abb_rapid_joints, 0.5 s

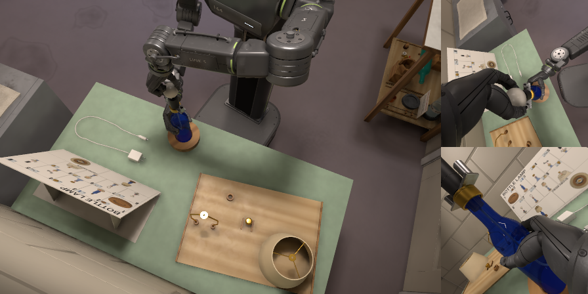R joints -12 11 -22 101 108 -17 -15, 435 -2 133, 24 97 -3, 97 -24 0, 45, tips 14 8 105, 18 67 105, 4 66 105, -11 68 102, -23 74 92. L joints 114 15 -108 99 109 -67 19, 434 -22 341, -23 40 -89, -45 77 46, 35, tips 13 -16 104, 20 -62 105, 6 -64 105, -8 -34 48, -18 -35 44. Torso joints 784. Base. Camera 789 371 1126, -33 -20 -92, -56 83 2
T_ROB_R: MoveAbsJ [-12.4,11.2,-21.5,100.5,108.3,-16.7,-14.9], vmax, fine, tool0;
T_ROB_R: g_MoveTo 45.5;
T_ROB_R: Set_thumb [14.1,8.4,104.9];
T_ROB_R: Set_index [17.6,66.6,105.4];
T_ROB_R: Set_middle [3.9,66.3,105.4];
T_ROB_R: Set_ring [-10.7,67.9,102.3];
T_ROB_R: Set_little [-22.9,73.7,91.5];
T_ROB_L: MoveAbsJ [114.3,14.8,-107.8,98.7,108.6,-67.1,18.9], vmax, fine, tool0;
T_ROB_L: g_MoveTo 34.7;
T_ROB_L: Set_thumb [12.9,-15.6,104.4];
T_ROB_L: Set_index [19.9,-61.8,105.0];
T_ROB_L: Set_middle [5.5,-64.1,105.0];
T_ROB_L: Set_ring [-8.0,-34.0,48.3];
T_ROB_L: Set_little [-18.0,-34.7,43.7];
Set_torso [783.8];
Set_base [0.0,0.0,0.0];

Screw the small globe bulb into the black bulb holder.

T_ROB_R: MoveAbsJ [-12.4,10.9,-21.2,100.3,108.5,-17.2,-15.5], vmax, fine, tool0;
T_ROB_R: g_MoveTo 30.5;
T_ROB_R: Set_thumb [12.6,36.8,100.8];
T_ROB_R: Set_index [17.3,49.8,102.5];
T_ROB_R: Set_middle [4.0,55.7,103.2];
T_ROB_R: Set_ring [-10.0,60.9,101.3];
T_ROB_R: Set_little [-22.9,72.2,91.7];
T_ROB_L: MoveAbsJ [111.2,12.0,-105.4,93.2,121.3,-74.6,-59.9], vmax, fine, tool0;
T_ROB_L: g_MoveTo 19.7;
T_ROB_L: Set_thumb [13.7,-33.6,100.4];
T_ROB_L: Set_index [18.8,-52.7,103.1];
T_ROB_L: Set_middle [5.4,-54.7,102.3];
T_ROB_L: Set_ring [-8.6,-35.0,47.0];
T_ROB_L: Set_little [-18.1,-35.1,42.3];
